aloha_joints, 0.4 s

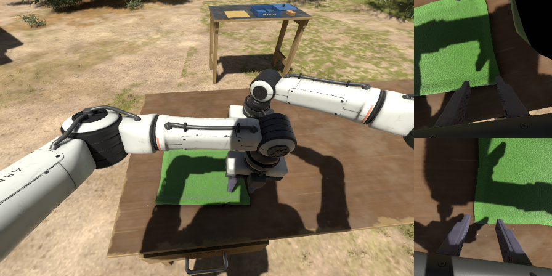R joints 81 28 -93 82 81 -73 -123, 551 -113 881, 13 10 -99, 2 99 11, 52. L joints 75 -7 -90 85 69 -95 90, 379 -98 884, 10 7 -99, -2 -100 -8, 52. Torso joints 401. Base. Head 0 49. Camera 148 0 1367, 66 0 -75, 0 -100 0
[1.304, -0.123, -1.575, 1.480, 1.210, -1.653, 1.573, 0.41, 1.414, 0.490, -1.620, 1.426, 1.407, -1.272, -2.152, 0.40, 0.401, 0.000, 0.000, 0.000, 0.002, 0.850]

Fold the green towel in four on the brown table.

[1.285, -0.193, -1.622, 1.393, 1.195, -1.617, 1.616, 0.41, 1.386, 0.485, -1.635, 1.432, 1.374, -1.236, -2.186, 0.40, 0.399, 0.000, 0.000, 0.000, 0.002, 0.850]
